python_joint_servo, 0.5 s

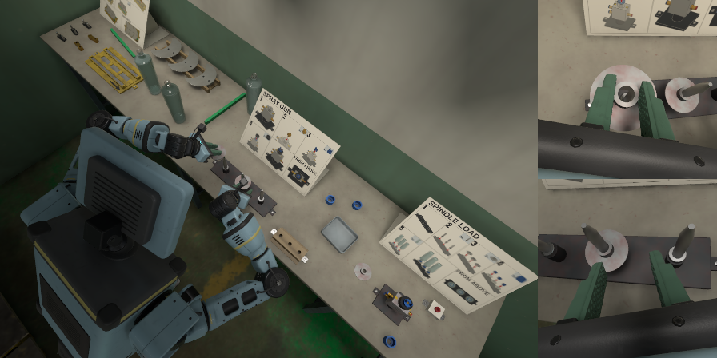R joints 102 27 -64 117 -140 93 61, 566 -58 136, 67 18 -72, 26 -97 0, 46. L joints 123 41 -80 114 -122 76 59, 601 129 187, 67 -19 -72, -27 -96 0, 24. Torso joints 336. Base. Camera 239 -385 1190, 37 24 -90, 67 -74 7
right.servo_j([1.777, 0.467, -1.122, 2.049, -2.442, 1.622, 1.060])
right.gripper.move(0.046)
left.servo_j([2.155, 0.716, -1.390, 1.987, -2.124, 1.328, 1.035])
left.gripper.move(0.024)
torso.move(0.336)
base.move(0.000, 0.000, 0.000)

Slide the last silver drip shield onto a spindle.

right.servo_j([1.790, 0.711, -0.985, 2.138, -2.346, 1.691, 1.067])
right.gripper.move(0.049)
left.servo_j([2.129, 0.641, -1.409, 1.935, -2.171, 1.315, 1.056])
left.gripper.move(0.000)
